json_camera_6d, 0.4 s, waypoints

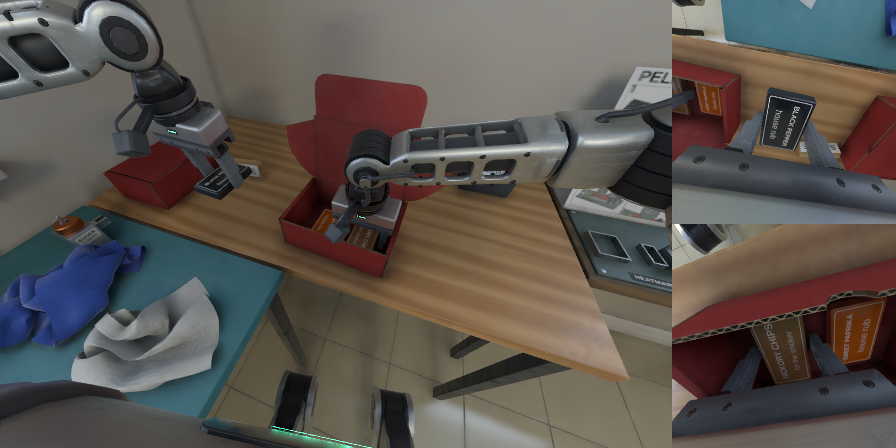R 59 27 477, 7 54 84, -92 -30 26, 68. L -207 -88 407, 7 54 84, -92 -30 27, 55. Base. Head 9 48. Camera 390, 0 -67 -74
{"right": {"position": [0.059, 0.027, 0.477], "rotation": [-0.391, 0.786, -0.478, -0.918, -0.296, 0.264], "gripper": 0.068}, "left": {"position": [-0.207, -0.088, 0.407], "rotation": [-0.393, 0.788, -0.474, -0.917, -0.298, 0.266], "gripper": 0.055}, "base": [0.000, 0.000, 0.000], "head": [0.156, 0.837]}

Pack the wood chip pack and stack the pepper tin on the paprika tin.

{"right": {"position": [0.059, 0.013, 0.462], "rotation": [-0.392, 0.786, -0.478, -0.918, -0.298, 0.263], "gripper": 0.068}, "left": {"position": [-0.207, -0.088, 0.407], "rotation": [-0.393, 0.788, -0.474, -0.917, -0.298, 0.266], "gripper": 0.053}, "base": [0.000, 0.000, 0.000], "head": [0.159, 0.836]}
